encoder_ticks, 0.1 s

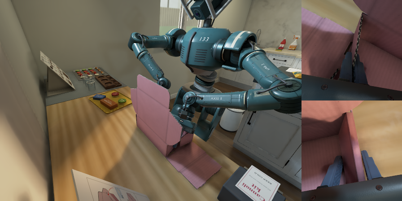R joints 96 1 -126 101 55 -62 117, 442 28 27, 49 2 -87, 1 -100 -2, 39. L joints 71 53 -106 122 24 -76 102, 449 237 25, 58 18 -79, 28 -96 -1, 2. Torso joints 452. Base. Camera 781 525 481, -51 -71 -49, -82 58 1
3137,2055,612,3200,2676,1344,3383,39,2856,2655,845,3432,2320,1188,3212,2,452,0,0,2048

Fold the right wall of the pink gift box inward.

3136,2051,615,3197,2675,1336,3388,28,2841,2655,835,3422,2294,1213,3219,0,452,0,0,2048
